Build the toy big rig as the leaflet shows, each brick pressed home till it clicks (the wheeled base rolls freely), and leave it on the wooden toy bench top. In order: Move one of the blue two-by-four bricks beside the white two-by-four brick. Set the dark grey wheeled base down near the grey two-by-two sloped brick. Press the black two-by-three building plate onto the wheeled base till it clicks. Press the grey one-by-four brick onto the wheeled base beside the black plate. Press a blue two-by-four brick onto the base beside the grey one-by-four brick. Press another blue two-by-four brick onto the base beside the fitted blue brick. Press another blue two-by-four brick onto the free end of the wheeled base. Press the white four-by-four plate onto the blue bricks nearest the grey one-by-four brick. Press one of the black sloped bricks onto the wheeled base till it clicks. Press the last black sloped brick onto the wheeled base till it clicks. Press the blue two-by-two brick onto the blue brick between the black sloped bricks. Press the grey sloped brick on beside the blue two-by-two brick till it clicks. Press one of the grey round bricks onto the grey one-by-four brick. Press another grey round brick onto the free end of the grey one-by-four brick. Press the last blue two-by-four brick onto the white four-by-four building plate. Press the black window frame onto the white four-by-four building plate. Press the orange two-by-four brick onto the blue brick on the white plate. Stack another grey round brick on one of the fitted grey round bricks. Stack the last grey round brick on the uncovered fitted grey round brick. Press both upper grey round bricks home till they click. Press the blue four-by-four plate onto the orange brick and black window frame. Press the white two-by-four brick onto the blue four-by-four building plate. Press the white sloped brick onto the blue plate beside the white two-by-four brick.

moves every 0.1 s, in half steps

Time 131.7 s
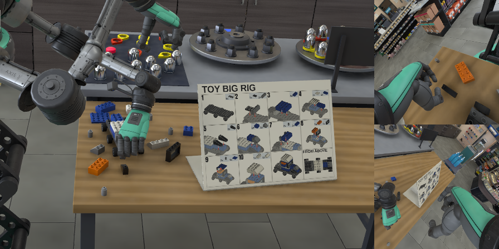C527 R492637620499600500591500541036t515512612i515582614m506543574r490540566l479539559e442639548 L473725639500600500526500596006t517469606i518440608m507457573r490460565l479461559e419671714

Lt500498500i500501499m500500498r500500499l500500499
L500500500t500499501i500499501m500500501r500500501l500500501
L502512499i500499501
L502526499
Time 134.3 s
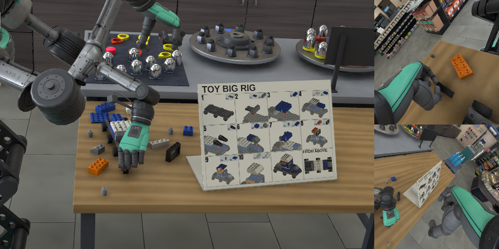C527 R492637619499600500591500541036t515512612i515582614m506543574r490540566l479539559e442639548 L474735639501600500526500597000t517465606i519446608m507456570r490459562l479460556e418674711

L498486501
L500476500m500500499
L500472500e508486512
L500470500e507486510
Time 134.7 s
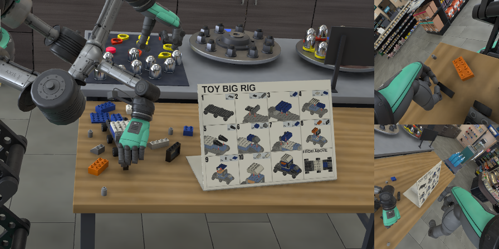C527 R492637620499600500591501541036t515512612i515582614m506543574r490540566l479539559e442639548 L474731639501600500526500596000t517465606i519446608m507456569r490459562l479460556e419673712

L500476500501498502500e504490507
L500484500
hold
hold
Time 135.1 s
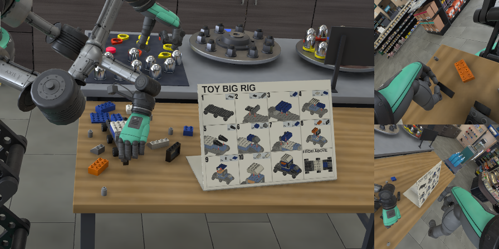C527 R492637620499600500591501541036t515512612i515582614m506543574r490540566l479539559e442639548 L474728639500600501525499597000t517465606i519446608m507456569r490459562l479460556e420671713

L500500500
L498498501
L497484507
L494466521498500501500
L488450544497500502500
